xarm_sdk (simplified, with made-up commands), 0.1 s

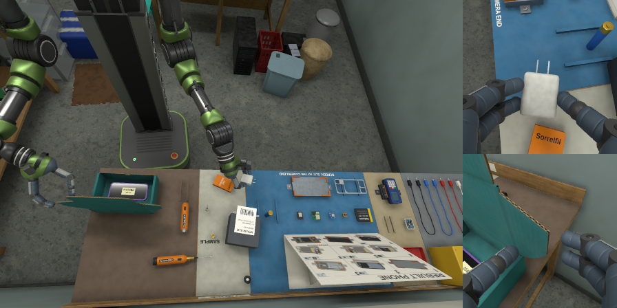R 581 -177 163, 78 38 -50, 47 -88 7, 45, tips 0 -32 146, 12 30 146, -12 30 146. L 565 455 94, 22 57 -79, 93 -37 -1, 34, tips 0 25 145, 12 -25 146, -12 -25 146. Base. Camera 819 251 958, -38 17 -91, 15 98 12
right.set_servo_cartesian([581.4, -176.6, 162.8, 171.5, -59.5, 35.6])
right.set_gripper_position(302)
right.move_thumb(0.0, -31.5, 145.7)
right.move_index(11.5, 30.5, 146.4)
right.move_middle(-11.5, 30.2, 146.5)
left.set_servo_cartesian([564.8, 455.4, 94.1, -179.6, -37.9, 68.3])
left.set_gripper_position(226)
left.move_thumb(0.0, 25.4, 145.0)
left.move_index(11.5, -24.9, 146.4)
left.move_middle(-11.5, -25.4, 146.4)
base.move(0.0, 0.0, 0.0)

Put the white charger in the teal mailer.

right.set_servo_cartesian([581.4, -176.4, 162.9, 171.5, -59.5, 35.6])
right.move_thumb(0.0, -31.8, 145.7)
right.move_index(11.5, 30.5, 147.1)
right.move_middle(-11.5, 30.1, 147.1)
left.set_servo_cartesian([563.0, 387.7, 116.8, -179.7, -41.8, 59.8])
left.set_gripper_position(127)
left.move_thumb(0.0, 17.4, 142.7)
left.move_index(11.5, -18.7, 145.3)
left.move_middle(-11.5, -18.7, 144.9)
base.move(0.0, 0.2, 0.0)
